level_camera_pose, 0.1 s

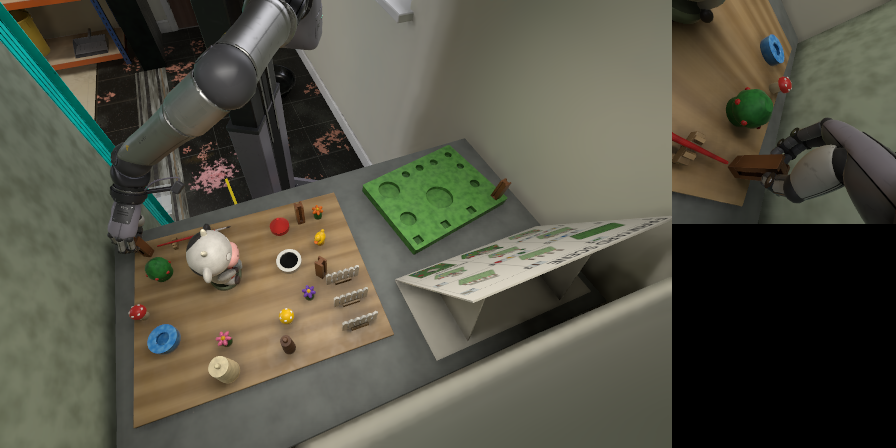R -455 629 349, -32 95 3, -8 0 -100, 16, tips 13 25 104, 20 54 105, 6 53 105, -8 34 55. Base. Camera 702, 1 84 54, 100 -1 0
R386657337468595503492500400016t500500500i500500500m500500500r500500500 B500500500

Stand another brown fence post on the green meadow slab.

R386657337468595503492500400000t501514496i499494498m499496498r500500498
